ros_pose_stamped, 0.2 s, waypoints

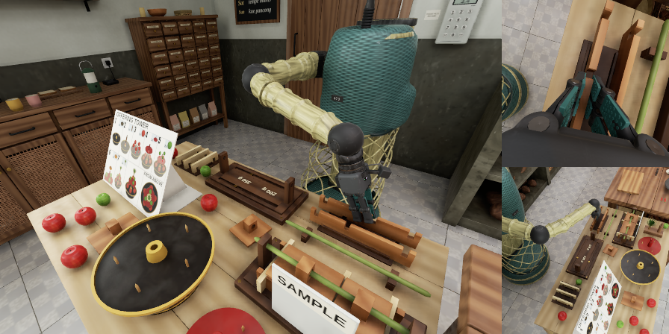R 675 412 55, -7 38 -92, 98 17 -1, 11. Base. Camera 1211 587 540, -52 -66 -54, -76 64 -5
pose: {position: {x: 0.6752, y: 0.4120, z: 0.0554}, orientation: {x: -0.632, y: -0.750, z: -0.122, w: 0.153}}
gripper: {position: 0.0115}
base: {forward: 0.0000, left: 0.0000, turn_left: 0.000}

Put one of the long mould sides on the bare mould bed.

pose: {position: {x: 0.6763, y: 0.4044, z: 0.0951}, orientation: {x: -0.631, y: -0.751, z: -0.124, w: 0.152}}
gripper: {position: 0.0000}
